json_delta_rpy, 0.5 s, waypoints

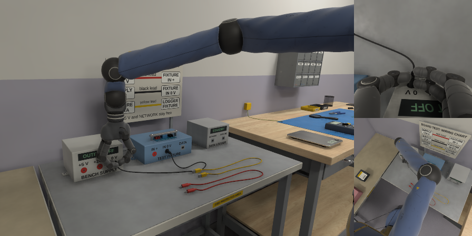R 901 21 42, 0 1 -100, 16 99 1, 4, tips 0 -16 159, 15 10 159, -15 12 159. Base. Camera 146 471 437, 68 -69 -23, -71 -70 3

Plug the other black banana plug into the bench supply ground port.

{"arm": {"position": {"x": -1.0, "y": 0.8, "z": 1.1}, "rotation": {"roll": 0.1, "pitch": 0.3, "yaw": -0.3}, "grip": 0.18, "thumb": {"thumb_x": 0.0, "thumb_y": -10.3, "thumb_z": -0.4}, "index": {"index_x": 0.0, "index_y": 14.8, "index_z": 0.2}, "middle": {"middle_x": 0.0, "middle_y": 12.9, "middle_z": 0.6}}, "base": {"forward": -0.1, "left": 0.0, "turn_left": 0.0}}
